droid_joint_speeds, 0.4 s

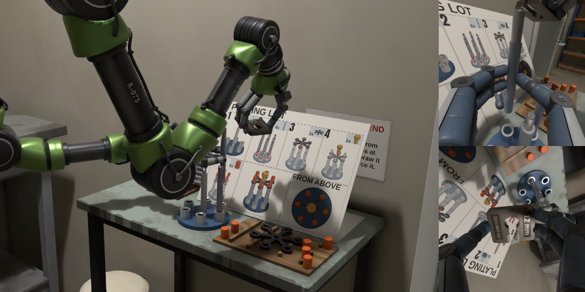R joints 15 17 127 9 -104 -160, 531 -282 1103, 9 30 -95, -92 39 4, 57, tips 0 -37 144, 12 37 146, -12 37 146. L joints -27 3 88 88 -66 2, 512 -185 1003, 59 -81 -1, -81 -59 -1, 8, tips 0 13 144, 12 -13 146, -12 -13 146. Torso joints 669. Camera -467 -916 1389, 77 58 -28, 61 -80 3

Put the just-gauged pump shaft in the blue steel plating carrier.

[0.00, 0.00, 0.00, 0.00, 0.00, 0.00, 0.66, 0.000, 0.000, 0.000, 0.000, 0.000, 0.000, 0.000, 0.000, 0.000, 0.00, 0.05, -0.35, 0.13, -0.01, -0.33, 1.00, 0.000, 0.000, 0.000, 0.000, 0.000, 0.000, 0.000, 0.000, 0.000, 0.000]
